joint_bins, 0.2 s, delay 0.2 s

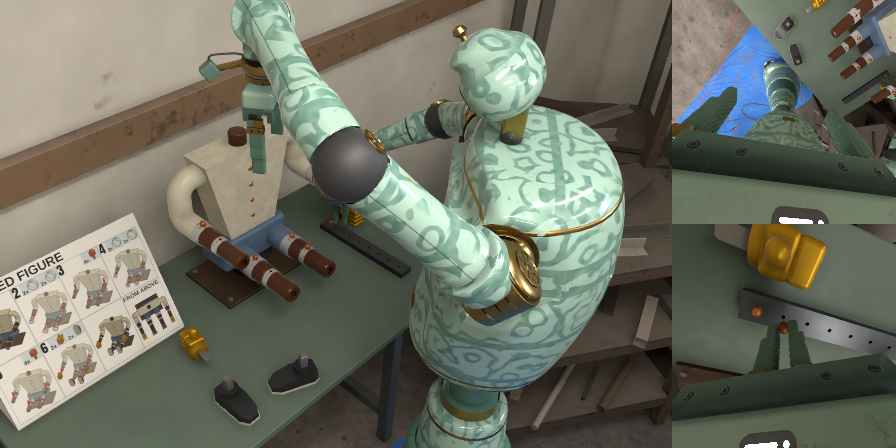R joints 27 59 -51 66 91 -72 -66, 369 -523 56, 0 0 -100, -100 7 0, 12. L joints 138 18 -103 78 -93 128 -167, 403 83 656, 0 0 -100, 0 -100 0, 110. Torso joints 532. Base. Camera 145 1045 1268, 12 -78 -61, -99 -17 2

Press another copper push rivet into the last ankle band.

132 151 133 159 151 108 132 23 128 128 128 128 128 128 128 255 128 128 128 128
